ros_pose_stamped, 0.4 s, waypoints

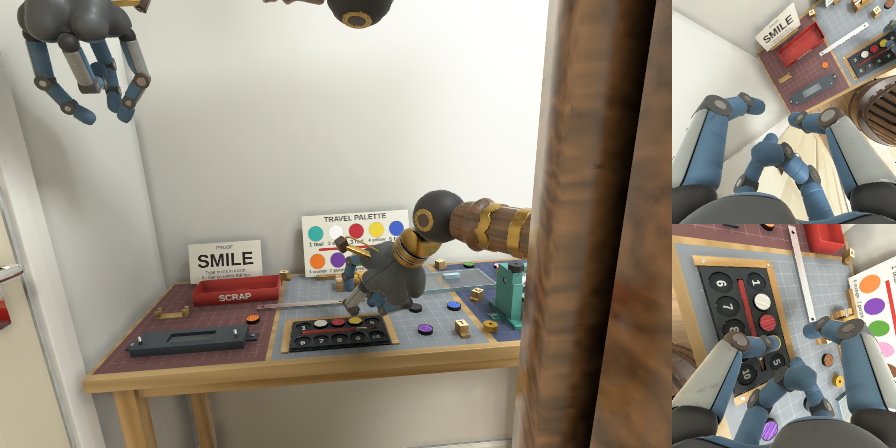R 518 29 48, 59 26 -77, 41 -91 0, 30, tips 0 -22 179, 50 0 179, 0 27 178, 26 0 113. L 541 434 448, 39 0 -92, 0 -100 0, 30, tips 0 22 179, 50 0 179, 0 -27 179, 26 0 114. Camera -128 247 402, 94 -25 -25, -27 -96 -6
right_pose: {position: {x: 0.5183, y: 0.0291, z: 0.0475}, orientation: {x: -0.919, y: -0.197, z: -0.334, w: 0.070}}
right_gripper: {position: 0.0298}
right_thumb: {thumb_x: 0.0000, thumb_y: -0.0222, thumb_z: 0.1788}
right_index: {index_x: 0.0498, index_y: 0.0000, index_z: 0.1789}
right_middle: {middle_x: 0.0000, middle_y: 0.0272, middle_z: 0.1784}
right_ring: {ring_x: 0.0259, ring_y: 0.0000, ring_z: 0.1135}
left_pose: {position: {x: 0.5415, y: 0.4337, z: 0.4483}, orientation: {x: 0.980, y: -0.002, z: 0.197, w: 0.001}}
left_gripper: {position: 0.0296}
left_thumb: {thumb_x: 0.0000, thumb_y: 0.0221, thumb_z: 0.1787}
left_index: {index_x: 0.0495, index_y: 0.0000, index_z: 0.1794}
left_middle: {middle_x: -0.0001, middle_y: -0.0271, middle_z: 0.1787}
left_ring: {ring_x: 0.0260, ring_y: 0.0000, ring_z: 0.1136}

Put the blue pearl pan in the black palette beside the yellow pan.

right_pose: {position: {x: 0.5194, y: -0.0531, z: 0.0593}, orientation: {x: -0.939, y: 0.031, z: -0.342, w: -0.010}}
right_gripper: {position: 0.0301}
right_thumb: {thumb_x: 0.0000, thumb_y: -0.0223, thumb_z: 0.1788}
right_index: {index_x: 0.0495, index_y: 0.0000, index_z: 0.1789}
right_middle: {middle_x: 0.0000, middle_y: 0.0276, middle_z: 0.1782}
right_ring: {ring_x: 0.0259, ring_y: 0.0000, ring_z: 0.1137}
left_pose: {position: {x: 0.5414, y: 0.4339, z: 0.4482}, orientation: {x: 0.980, y: -0.002, z: 0.197, w: 0.001}}
left_gripper: {position: 0.0291}
left_thumb: {thumb_x: 0.0000, thumb_y: 0.0218, thumb_z: 0.1793}
left_index: {index_x: 0.0494, index_y: 0.0000, index_z: 0.1794}
left_middle: {middle_x: -0.0001, middle_y: -0.0270, middle_z: 0.1787}
left_ring: {ring_x: 0.0258, ring_y: 0.0000, ring_z: 0.1138}
